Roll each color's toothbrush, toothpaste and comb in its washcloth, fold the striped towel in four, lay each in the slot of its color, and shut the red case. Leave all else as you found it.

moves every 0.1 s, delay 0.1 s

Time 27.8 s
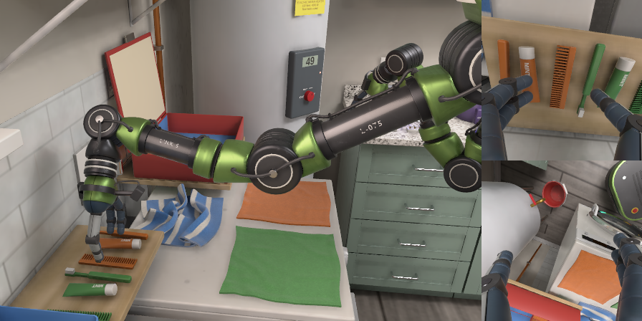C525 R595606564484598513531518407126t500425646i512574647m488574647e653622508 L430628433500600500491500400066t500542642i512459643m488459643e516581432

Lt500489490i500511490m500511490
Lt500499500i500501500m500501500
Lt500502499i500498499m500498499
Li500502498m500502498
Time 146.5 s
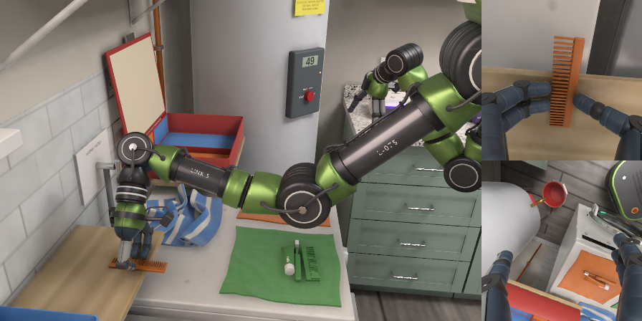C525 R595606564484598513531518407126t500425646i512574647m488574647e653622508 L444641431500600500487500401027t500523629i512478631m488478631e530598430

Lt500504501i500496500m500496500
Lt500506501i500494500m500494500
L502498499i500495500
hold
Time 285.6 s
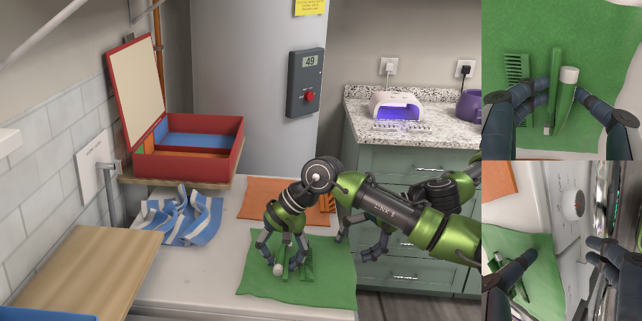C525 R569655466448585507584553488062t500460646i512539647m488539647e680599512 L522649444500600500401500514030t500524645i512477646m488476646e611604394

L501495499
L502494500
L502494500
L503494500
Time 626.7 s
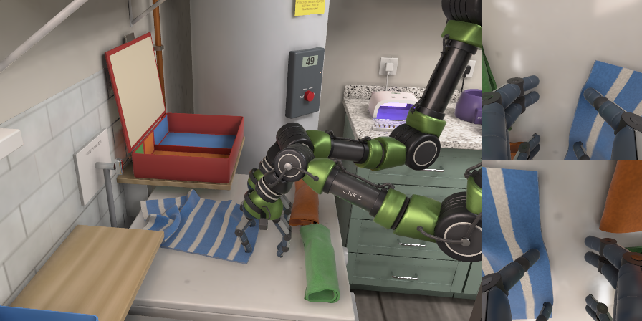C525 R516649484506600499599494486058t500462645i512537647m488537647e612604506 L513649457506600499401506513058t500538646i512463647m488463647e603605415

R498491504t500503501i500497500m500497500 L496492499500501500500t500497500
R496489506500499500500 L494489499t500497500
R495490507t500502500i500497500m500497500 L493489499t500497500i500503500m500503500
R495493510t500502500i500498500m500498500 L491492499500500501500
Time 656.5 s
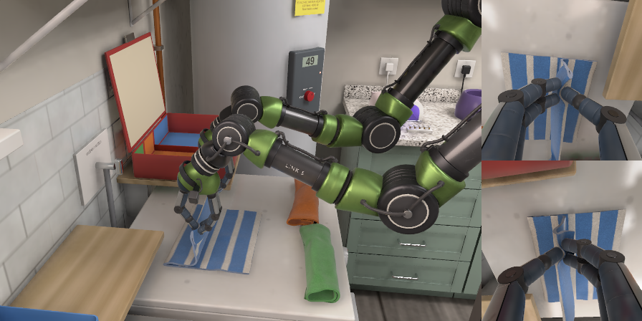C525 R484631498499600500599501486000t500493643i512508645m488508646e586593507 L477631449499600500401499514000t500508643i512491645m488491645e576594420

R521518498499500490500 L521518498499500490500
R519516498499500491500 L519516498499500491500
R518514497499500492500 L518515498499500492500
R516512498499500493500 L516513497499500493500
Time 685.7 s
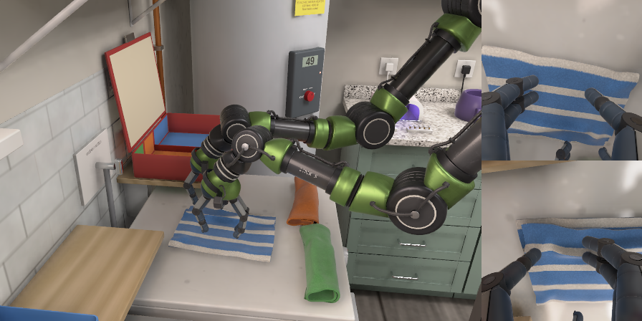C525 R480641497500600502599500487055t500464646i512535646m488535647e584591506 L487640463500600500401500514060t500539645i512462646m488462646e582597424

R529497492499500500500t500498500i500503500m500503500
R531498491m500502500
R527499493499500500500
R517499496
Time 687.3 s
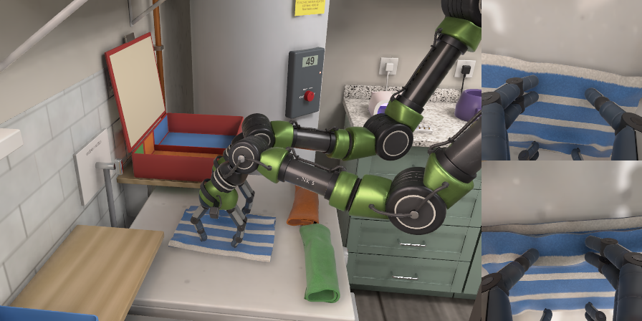C525 R492647495501600500598500482059t500461646i512538646m488538647e594598506 L486647463501600500402501517060t500539645i512462646m488462646e582597423

R501503500
R501502500 L501502500
hold
hold
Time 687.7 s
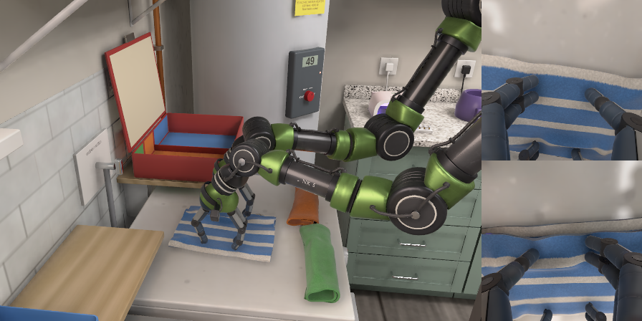C525 R492648495500600500598500482060t500461646i512538646m488538647e595598506 L486648463501600500402501517060t500539645i512462646m488462646e582597423

R501500500t500499500 L501500500
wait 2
Ri500500501 L501500500
R501501500 L501501500
R501502500m500501500 L501502499
L501502499
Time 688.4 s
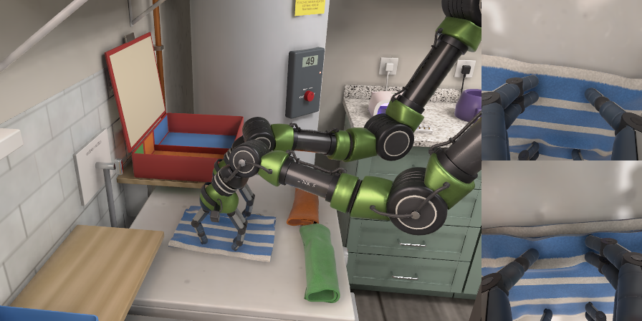C525 R492649495500600500598500482060t500461645i512538647m488538647e595598506 L486649463501600500402501517060t500539645i512462646m488462646e582597423

R501502500 L501502499
L501502500m500500501
R501502500t500502500i500498500m500498500 Lt500497500i500502500m500502500
R501502500t500507499i500495499m500495499 L501502500t500493499i500505500m500505500
R501503500t500511498i500492498m500492499 Lt500489498i500509499m500509499
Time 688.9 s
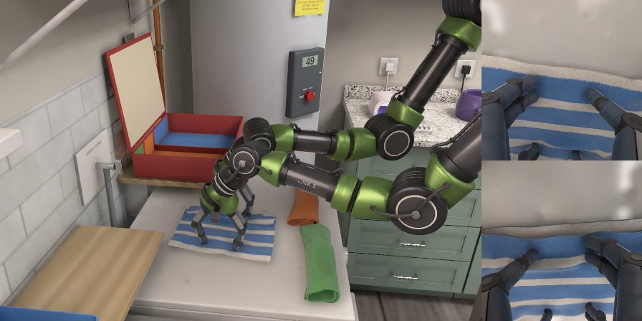C525 R492649495500600500598500482057t500463645i512537647m488537646e594597506 L487649463501600500402501517057t500537645i512463646m488463646e582597423

Rt500510498i500491499m500492499 Lt500489498i500509499m500509499
Rt500506500m500494500 L500502500t500493500
L500502500i500504500m500504500
Lt500500501
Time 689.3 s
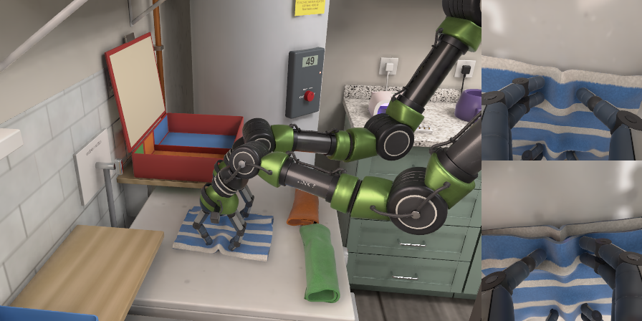C525 R492649495500600500598500482041t500472644i512530646m488530646e594597506 L486649463501600500402501517039t500527644i512471645m488471645e582596423

R501502500t500500501 Li500502501m500502501
Ri500499501 Li500501501m500501501
Rt500497501i500501501m500501501 Lt500503501i500498501m500498501
Rt500495501i500504501m500503501 Lt500506501i500496501m500496501
Rt500494501m500504501 Lt500507501i500495501m500495501
Rt500494500i500505501m500505501 Lt500507501i500495501m500495501
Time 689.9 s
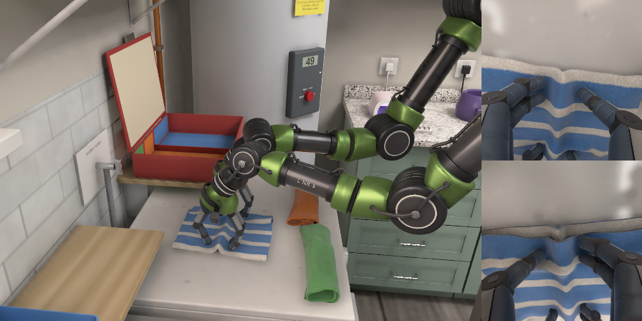C525 R492649495500600500598500482043t500469645i512530646m488530646e594597506 L486649463501600500402501517042t500530645i512471646m488471646e582596423

R501503500t500495500i500505501 L502503499i500495500m500495500
Rt500496500i500505501m500505501 Lt500504500i500495500m500495500
Li500495500m500495500
Rt500502500i500499500m500499500 Lt500498499i500501500m500501500
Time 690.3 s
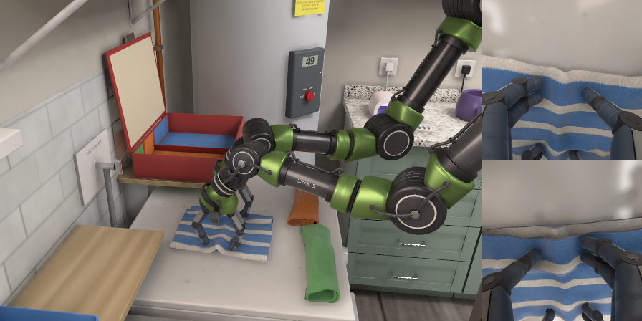C525 R492649495500600500598500482050t500465645i512532646m488532646e594597506 L486649463500600500402500517051t500535646i512467646m488467646e582596423

Rt500506499i500495499m500495499 L501502500t500492499i500506500m500506500
R502502500t500511498i500492499m500492499 Lt500487498i500510499m500510499
Rt500511498i500491499m500491499 L501502500t500486497i500512498m500512498
R501502500t500512497i500490498m500490498 Lt500487497i500511498m500511498
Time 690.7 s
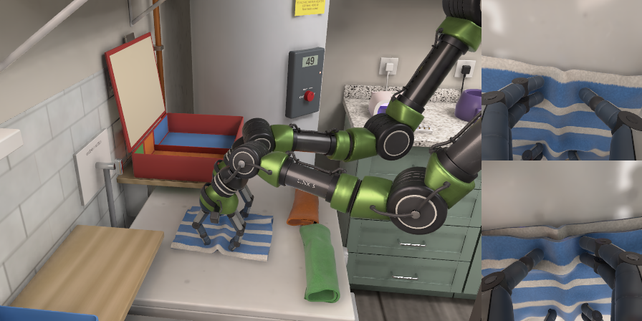C525 R492649495500600500598500482039t500472644i512528645m488528646e594597506 L486649463501600500402501517036t500526644i512473646m488473645e582596423

R501503500t500508499i500492499m500492499 Lt500493499i500507499m500507499
Ri500495500 L501502499t500498501i500503501m500503501
Rt500500501i500498501m500498501 Lt500501501
Rt500499501 Lt500502501
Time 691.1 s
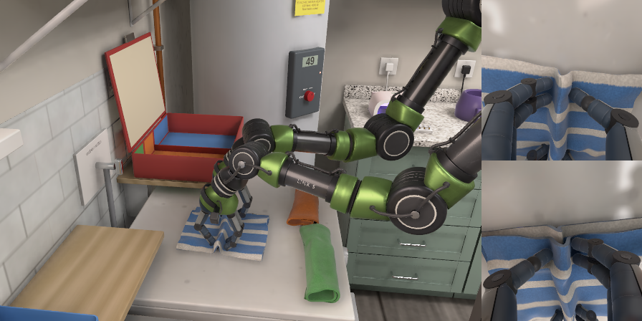C525 R492649495500600500598500482023t500480643i512520645m488520645e594598506 L486650463501600500402501517021t500518643i512480645m488481645e582596423

Rt500498501i500500501m500500501 L501503500t500502501i500500501m500500501
R500503500t500498501 Lt500502502i500499501m500499501
Rt500497501i500502501m500502501 Lt500504502i500497501m500497501
Rt500498501m500501501 Lm500497502
R501503500t500502500i500499500m500499500 Li500497502m500497502
Rt500505499i500496499m500496499 Lt500503502i500497502m500497502
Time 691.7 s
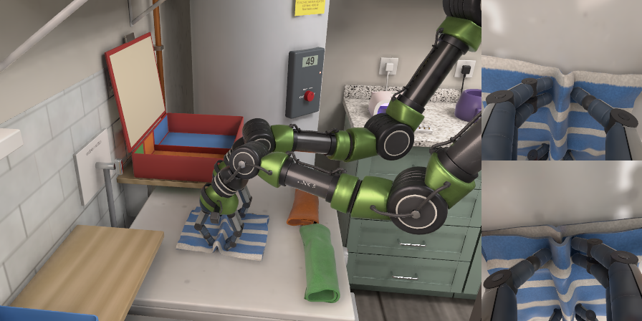C525 R492649495500600500598500482025t500478644i512520645m488520646e594597506 L486649463500600500402500517024t500521645i512480646m488480646e582596423

Ri500496500 L502503499t500503502i500497502m500496502
Rt500509498i500493499m500493499 L502503499t500499500i500500501m500500501
Rt500511497i500491498m500491498 Lt500493498i500504499m500505499
Rt500511497i500491498m500491498 Lt500488496i500508498m500509498
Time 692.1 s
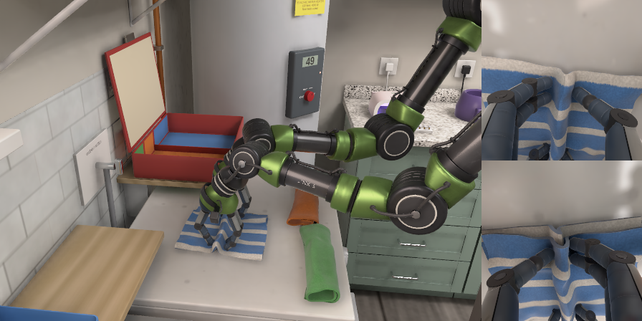C525 R492649495500600500598500482013t500486642i512515645m488515645e594597506 L486649463500600500402500517023t500521645i512480646m488481646e582596423

R501503500t500508497i500492498m500492498 Lt500485494i500512496m500512496
Rt500508497i500492498m500492498 L501502500t500487495i500510497m500510497
Li500508498m500508498
L501502500t500491497
Rt500508497i500493498m500493498 Li500507498m500507498
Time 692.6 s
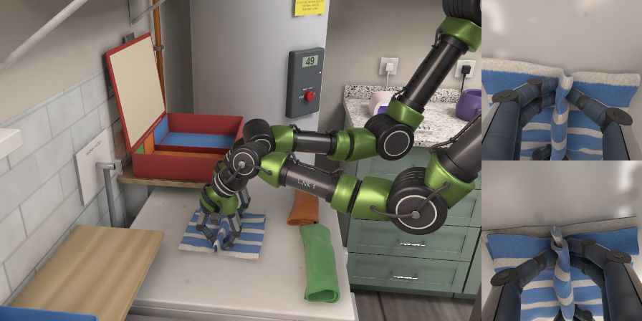C525 R492650495500600500598500482008t500487642i512512644m488512644e594597506 L486650463501600500402501517007t500512643i512488645m488488644e582597423

Lt500491497i500508498m500507498
R501503500
Rt500509497m500493498 L501503500m500508498
Ri500493498 Lt500490497
Lt500490496
Ri500492498m500492498
Li500509497m500509497
Lt500490496
R501503500
Rt500510496m500492497
hold
R501502500
L501502499
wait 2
R501501500 L501500500
R501498500 L501498500
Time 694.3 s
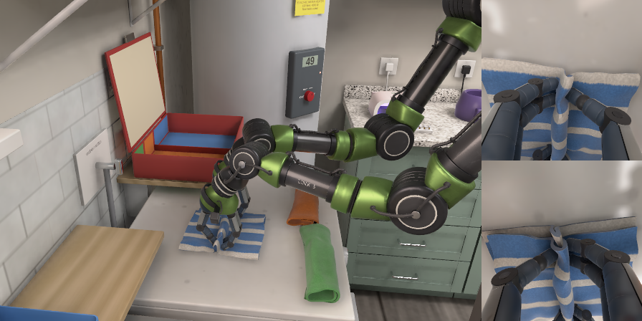C525 R492649495500600500598500482007t500488643i512512645m488512645e594597506 L486650463501600500402501517007t500512643i512488645m488488645e582597423

R501496500 L501496500500500501500
R501494500 L500493500
R501491500i500492497 L501490500
R501489500500499500500 L501488499t500489496
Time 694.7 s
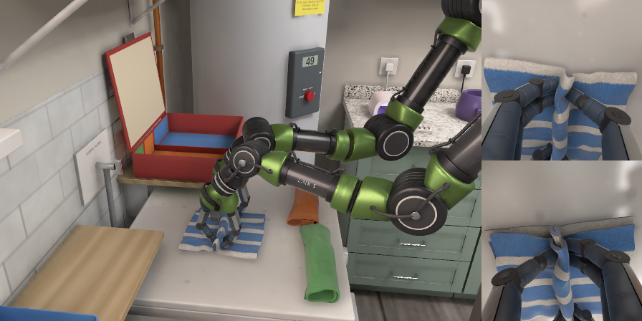C525 R492648495500600500598500482007t500488643i512512645m488512645e594598506 L486648463500600500402500517007t500512643i512488645m488488645e582597423

R500487500 L500487500
R499486500 L499486500
R497484501 L498484500i500509497
R496482501500499500500 L497482500500499500500
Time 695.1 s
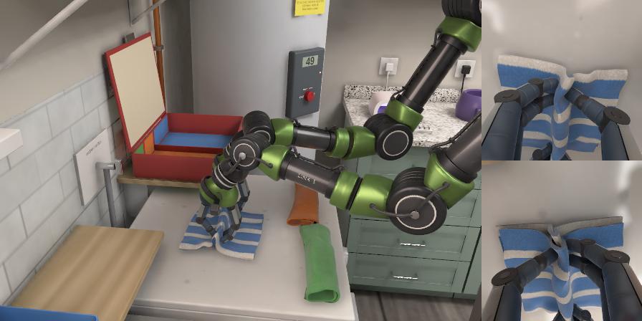C525 R491643495501600500599499483007t500488643i512512645m488512645e593597506 L486643463500600500402500517007t500511643i512488645m488488645e581596423

R495480501 L496480500m500510497
R495479501 L496480501
R494480501 L496480500t500489495
R494481501500499500500 L495481501500499500500i500510496
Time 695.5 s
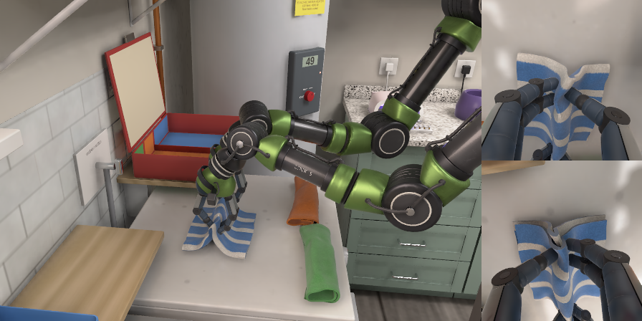C525 R489636495501600500599499484007t500488643i512512645m488512645e591596506 L484637463500600500401500517006t500512643i512488645m488488646e579595424

R494482501 L495482501
R494483501 L495484501
R494484501 L495484500
R494485501 L494484500500499500500
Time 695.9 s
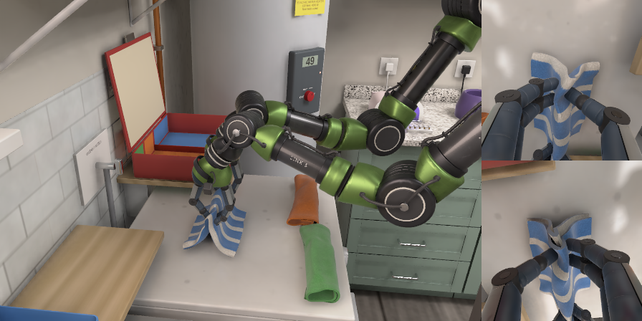C525 R487631496501600500599499485007t500488643i512512645m488512645e588594506 L482631463500600500401500516006t500512643i512488645m488488646e577593425

R493485501500499501500 L493485501
R493486501 L493486501
R492486502 L493486501
R492486502 L493486501
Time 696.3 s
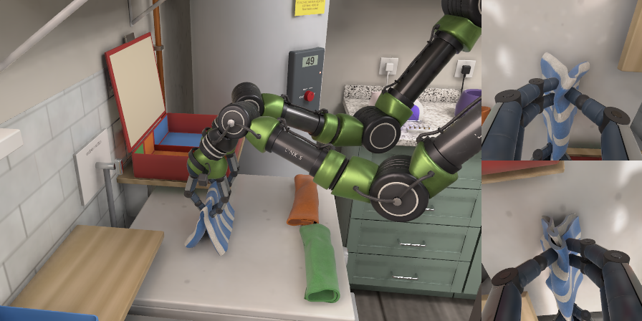C525 R484626496500600500599500486007t500488643i512512645m488512645e585592506 L479626464500600500401500515006t500512643i512488645m488488646e573591427

R492486502 L493487501500499500500
R493488501500499500500 L492488501
R495491501 L495491501
hold
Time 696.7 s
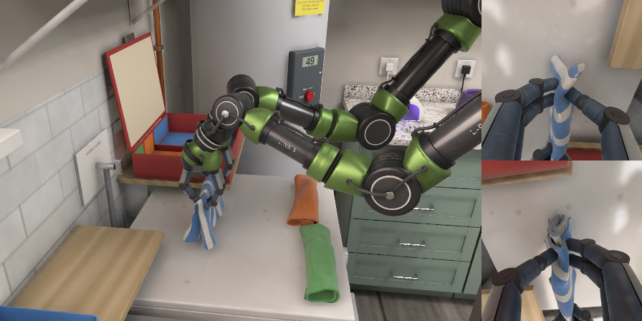C525 R481622497500600500599500486007t500488643i512512645m488512645e581589506 L476622464500600500401500514006t500512643i512488645m488488646e570589428

hold
hold
L501499499
hold
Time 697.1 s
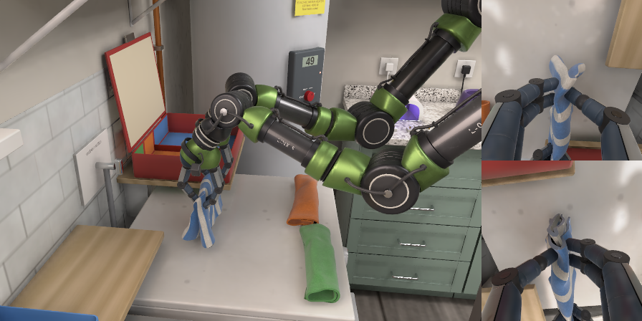C525 R481622497500600500599500486007t500488643i512512645m488512645e581589506 L476622465500600500401500514006t500512643i512488645m488488646e570588428

hold
L501499499
hold
hold
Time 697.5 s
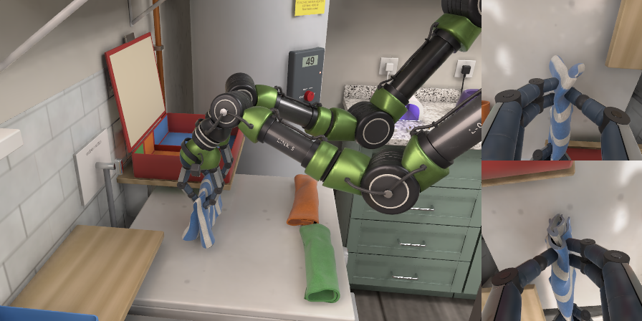C525 R481622497500600500599500486007t500488643i512512645m488512645e581589506 L476622464500600500401500514006t500512643i512488645m488488646e570588428

hold
hold
hold
hold
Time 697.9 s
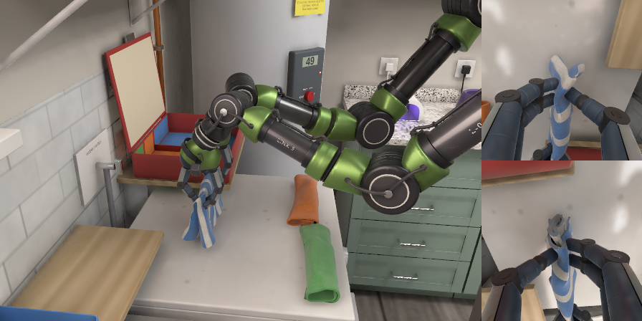C525 R481622497500600500599500486007t500488643i512512645m488512645e581589506 L476622464500600500401500514006t500512643i512488645m488488646e570588428

hold
hold
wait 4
R495500495 L495499495500500501500
R489500491500500501500 L489500490500500502500
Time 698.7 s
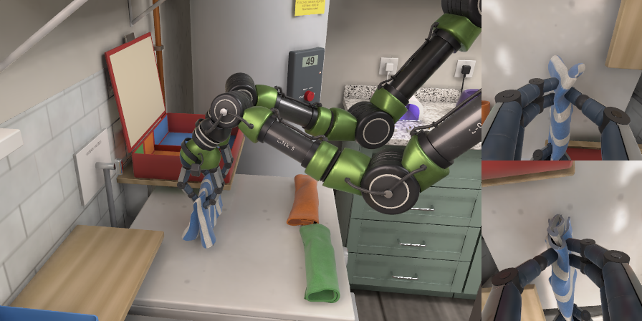C525 R480622497500600500599500486007t500488643i512512645m488512645e581589506 L476622464500600500401500514006t500512643i512488645m488488646e570588428

R487500488500500502500 L486500487500499503500
R488501487501500503500 L488501487500499503500
R492502489501500504500 L492502488500500504500
R496502490501500504500 L496502489500500504500
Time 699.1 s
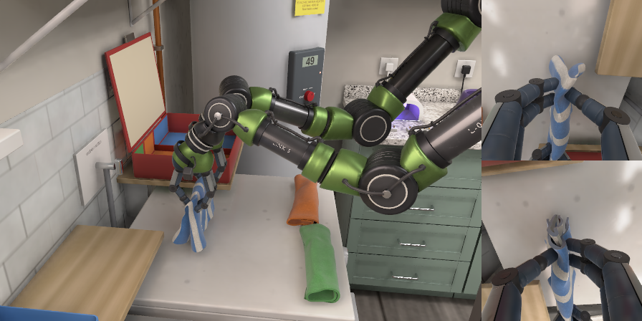C525 R475622492497600501599503486007t500488643i512512645m488512645e578587504 L471622460497600500401497514006t500512643i512488645m488488646e569588426

R500503491500500504500 L500503490500500504500
R504505491500500504500 L504504491501500504500
R507506492501500505500 L508506491501500505500i500509497
R511508492501500505500 L511508491501500505500t500488495
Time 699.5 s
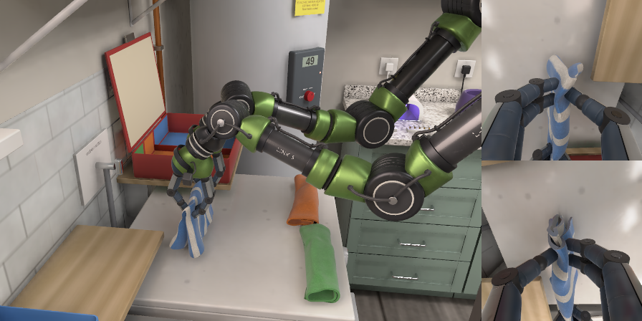C525 R476624489493600501599508486007t500488643i512512645m488511645e581588502 L471624457492600501401492514006t500512644i512489645m488488646e572591424

R513507493501500505500 L513508492500500505500
R515507494501500505500 L514507494500500505500m500510496
R515506495501500505500 L515506495500500505500
R515506497500500506500 L515505497501500505500
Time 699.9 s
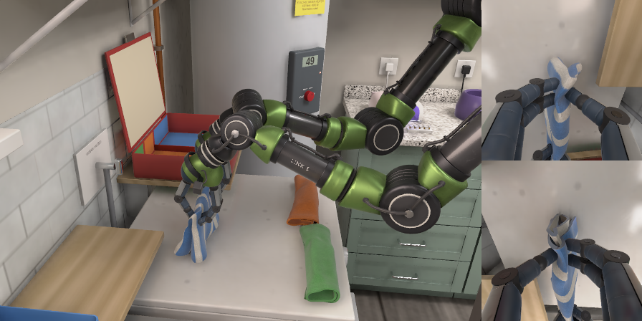C525 R480627487486599502598514487007t500487643i512512644m488511645e587593502 L476627454486599501402486514006t500512644i512489645m488489645e579596421

R516504498500500506500 L515504497501500506500
R517503498500500506500 L516504497501500506500
R517503497501500505500 L517504497501500506500
R517503498501500505500 L517503497501500506500
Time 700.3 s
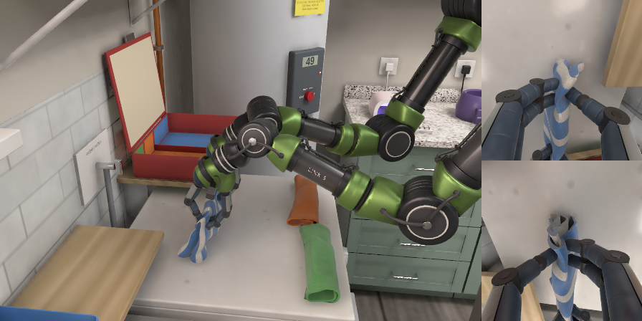C525 R485628486480598503597521487007t500487643i512512644m488511645e595598503 L481628453479598503403479514006t500512644i512489645m488489645e587600418

R517504498501500506500 L517504498501500506500
R516504498501500507500 L516504498501500506500
R516505498501500506500 L516505498501499506500i500509497
R515506498501500506500 L515505498501499506500
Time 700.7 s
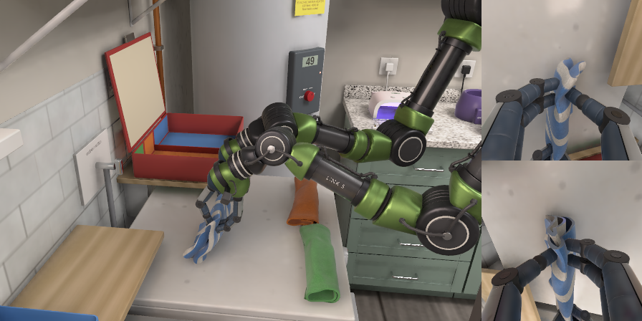C525 R490630485472596504595528487007t500487643i512511644m488511644e603601504 L486630452472596504405472513006t500512644i512489645m488489645e595603416

R515507499501500506500 L515507498500500506500
R514507499501500507500 L514507498501500507500
R514508499501500508500 L514508498501500507500
R514509498501500508500 L513509498501500508500
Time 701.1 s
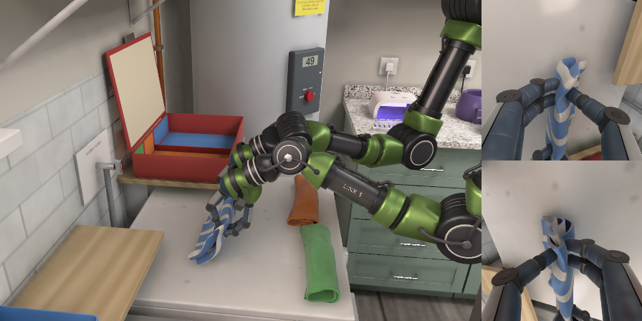C525 R495633485465594505593535487007t500487643i512511644m488511644e612604506 L490632452465593505407464512006t500512644i512490645m488489645e604606413

R513509499501500508500 L513510498501500508500
R512509499501500507500 L512509498501500507500
R508506499501500505500 L509506499501500505500
R505503499
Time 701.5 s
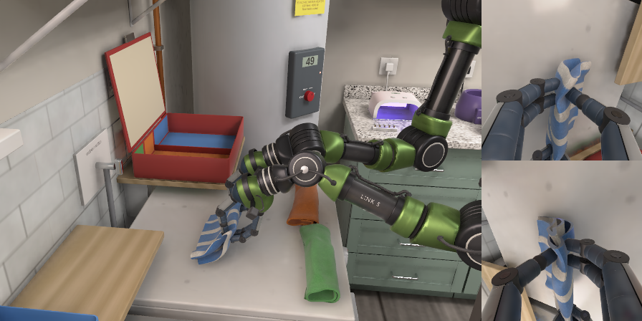C525 R499636484457590506589543488007t500487643i512511644m488511644e619606507 L494635451457590506411457512006t500512644i512490645m488489645e611607410

L502501500500500501500
hold
hold
hold
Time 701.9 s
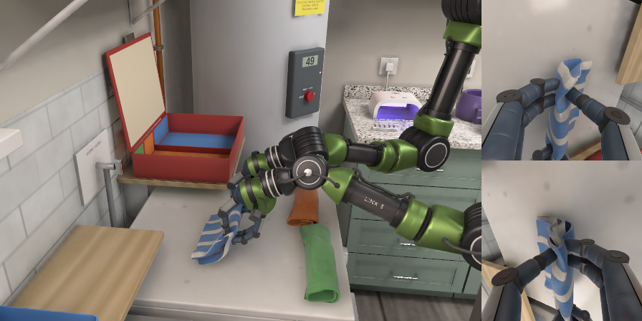C525 R499636484457590506589544488007t500487643i512511644m488511644e619606507 L494636451456590506411456512006t500512644i512490645m488489645e612607409

hold
hold
L501498500
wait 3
R506504500500500504500 L506505499501500504500
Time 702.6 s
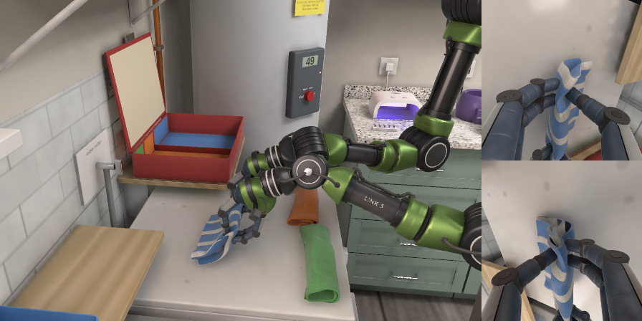C525 R499636484457590506589544488007t500487643i512511644m488511644e619606507 L494636451456590506411456512006t500512644i512490645m488489645e612607409

R511509500501500508500 L512510499501500508500
R515513499501500511500 L516514498501500511500
R516512499501500512500 L516512498502500511500
R515512499501500511500 L514512498502500510500
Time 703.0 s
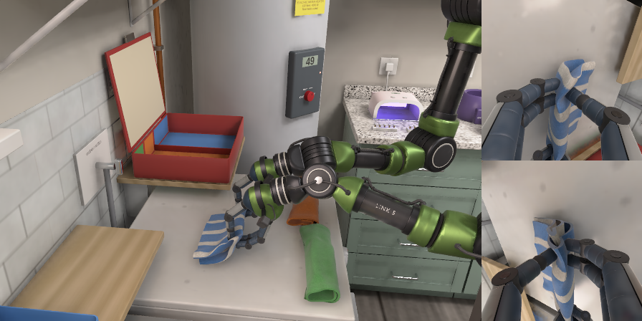C525 R503639484447585507584553488007t500487643i512511644m488511644e627607510 L498639451447585507416447511006t500513644i512490645m488489645e619608406

R513512499501500510500 L513512499502500509500
R512511499501500509500 L512511499501500509500
R511509498501500509500 L512510498501500509500
R511508499501500508500 L511508498501500508500
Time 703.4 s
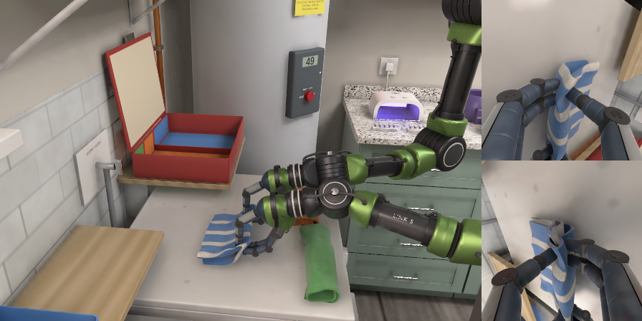C525 R506643483438578508577562489007t500487643i512511644m488511644e633608512 L502643450438578508422438510006t500513644i512490645m488490645e626608402

R511507499501500507500i500493498 L510507499501500507500
R510507499501500506500 L510506499501500506500
R508506499501500506500 L508506499501500506500
R506504500m500493498 L506503499
